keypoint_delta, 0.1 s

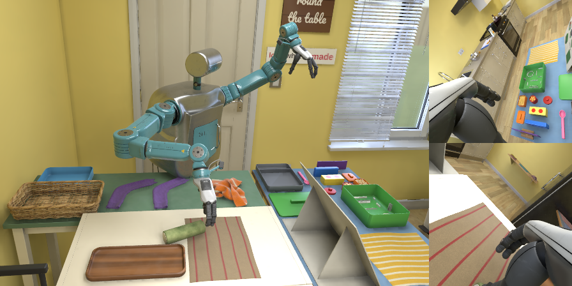R 9 694 1009, 0 100 0, 24 0 -97, 55, tips 15 12 124, 21 82 126, 4 82 126. L 443 304 1682, 0 100 0, -81 0 58, 96, tips 15 12 123, 21 -106 124, 4 -106 125. Base. Camera 780, 2 38 92, 100 -5 0

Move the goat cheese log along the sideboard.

R460500496483500513515500489t500491500i500508500m500508500 L500500500 B500500500
